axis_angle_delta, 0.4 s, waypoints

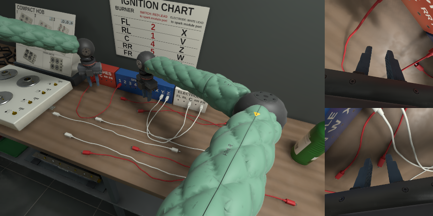R 872 -55 88, 1 -1 -100, -51 -86 0, 28. L 877 260 87, 2 0 -100, 47 -88 1, 28. Base. Camera 231 -292 663, 71 16 -69, 29 -96 7

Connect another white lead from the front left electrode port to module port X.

right position: -5.9 -15.3 -1.4; rotation: 0.01 0.03 -1.00 21.1
left position: -6.1 -4.2 -1.2; rotation: -0.01 0.03 1.00 21.7
base: 0.0 0.0 0.0
